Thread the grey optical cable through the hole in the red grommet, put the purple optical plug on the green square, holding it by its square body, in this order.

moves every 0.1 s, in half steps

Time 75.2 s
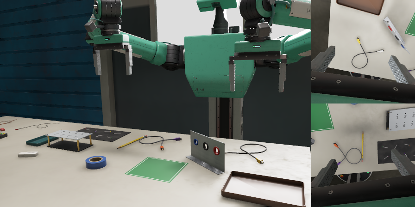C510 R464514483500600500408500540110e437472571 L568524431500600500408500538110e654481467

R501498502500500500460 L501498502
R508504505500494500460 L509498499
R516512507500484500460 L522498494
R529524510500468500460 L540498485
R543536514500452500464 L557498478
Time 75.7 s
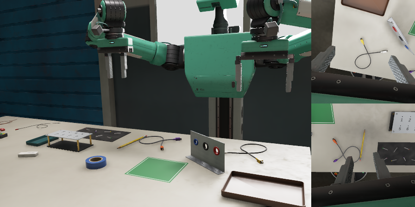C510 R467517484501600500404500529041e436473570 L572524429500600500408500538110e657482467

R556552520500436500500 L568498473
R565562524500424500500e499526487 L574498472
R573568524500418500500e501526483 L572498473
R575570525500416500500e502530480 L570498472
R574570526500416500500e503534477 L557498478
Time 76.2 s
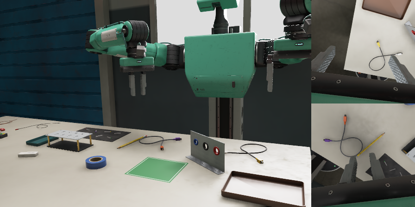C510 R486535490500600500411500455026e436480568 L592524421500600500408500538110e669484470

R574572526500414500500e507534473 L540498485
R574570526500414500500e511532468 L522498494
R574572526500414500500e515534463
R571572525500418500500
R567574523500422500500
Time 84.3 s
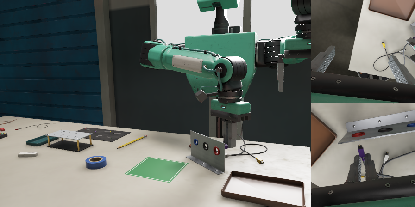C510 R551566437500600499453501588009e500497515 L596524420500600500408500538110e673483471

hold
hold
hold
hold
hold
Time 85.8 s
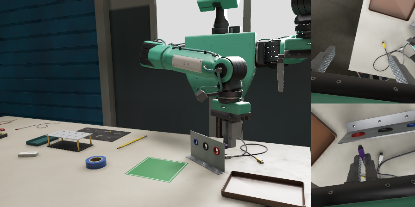C510 R551566437500600499453501588009e500497515 L596524420500600500408500538110e673483471

hold
hold
hold
hold
hold
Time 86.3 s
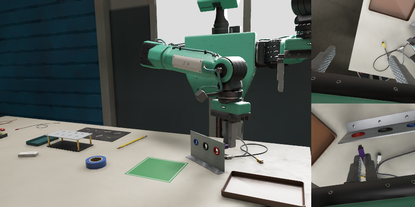C510 R551566437500600499453501588009e500497515 L596524420500600500408500538110e673483471

hold
hold
hold
hold
hold
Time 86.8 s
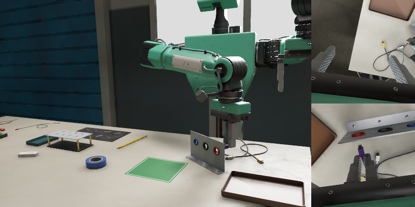C510 R551566437500600499453501588009e500497515 L596524420500600500408500538110e673483471

hold
hold
hold
R496502500500504500500
R492506498501506502500
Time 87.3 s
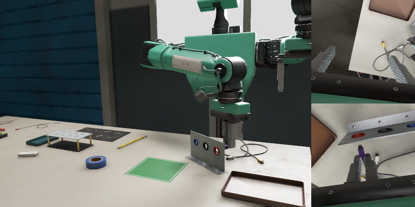C510 R551566437500600500454501589009e500497515 L596524420500600500408500538110e673483471

R490506499501506502500
R490502499500504500500
R489500497
R492498498
R496498500
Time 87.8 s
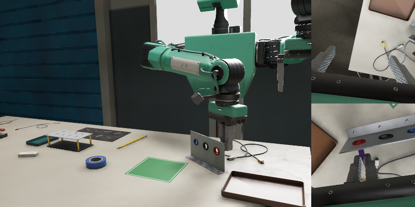C510 R549567436500600500456500590009e500498514 L596524420500600500408500538110e673483471

hold
hold
hold
hold
hold
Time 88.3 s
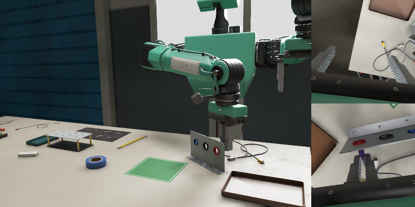C510 R549567436500600500456500590009e500498514 L596524420500600500408500538110e673483471

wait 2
R498498504
R494498501
R491498501
R491498501
R493498500
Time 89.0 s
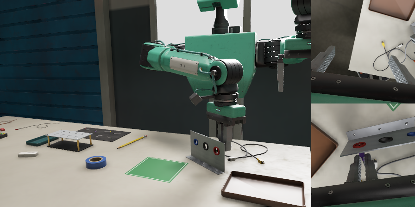C510 R547567435500600500456500590009e500499515 L596524420500600500408500538110e673483471

R492496498
R490496499
R490498499
R493500500499500505500
R496500500494500513500
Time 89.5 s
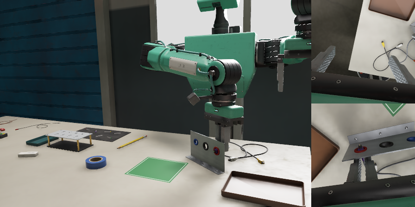C510 R545568434497600499456499590009e500499514 L596524420500600500408500538110e673483471

R497500502491500520500
R497500502487500524500
R496502500484500528500
R496502500485500530500
R497500502488500526500
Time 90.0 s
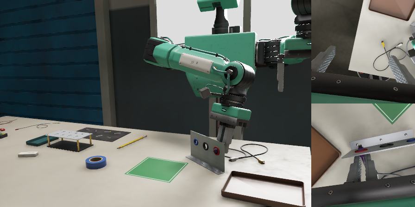C510 R545568434474596488456500590009e504495514 L596524420500600500408500538110e673483471

R497498502491500520500
R497498502494500513500
hold
hold
R498496504498500501519
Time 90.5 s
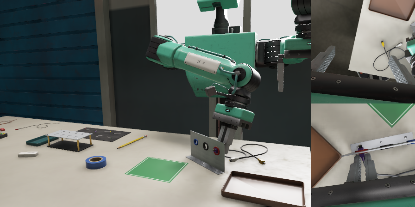C510 R545569434467593484456500590010e507493513 L596524419500600500408500538110e673483471

hold
hold
hold
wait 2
R500488504503500493494
R502474503506500487500e495490503
